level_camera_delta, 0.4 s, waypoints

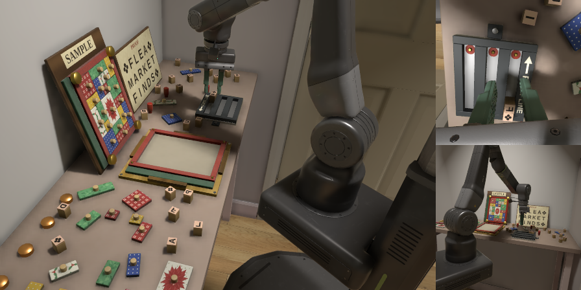R 20 487 966, 0 100 0, -100 0 -1, 27. Camera 575, 4 58 81, 100 -7 0

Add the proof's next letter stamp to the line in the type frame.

R494499356500449500500
